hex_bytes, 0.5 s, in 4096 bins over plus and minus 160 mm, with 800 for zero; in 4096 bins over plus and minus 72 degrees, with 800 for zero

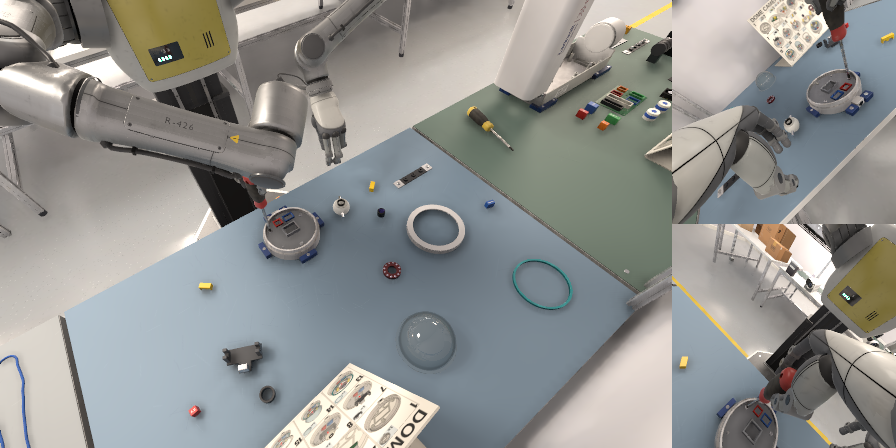R -190 504 471, -1 100 0, -76 -1 65, 26, tips 15 28 134, 25 69 135, 7 71 135, -11 65 132. L -48 611 675, 0 100 0, -40 0 92, 42, tips 14 -22 134, 26 -80 135, 7 -80 135, -11 -44 71. Base. Camera 705, -3 81 59, 100 4 0

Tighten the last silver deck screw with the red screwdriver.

80682681080C7E1E8DE4C8008008008008008008008008008008008008048027FE80080080098B800800800800800800800800800800800800800800800
